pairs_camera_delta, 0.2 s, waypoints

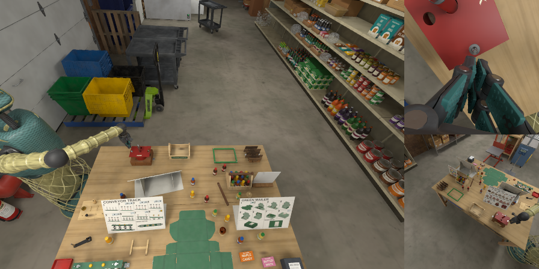R -678 102 1608, -6 66 75, -68 52 -52, 3. Base. Camera 1518, 6 -66 -75

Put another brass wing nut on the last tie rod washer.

position x=+0 y=+2 z=+5 rotation rx=+0.2 ry=-0.1 rz=-0.6 grip=-3 | base forward=+0 left=+0 turn_left=+0.0
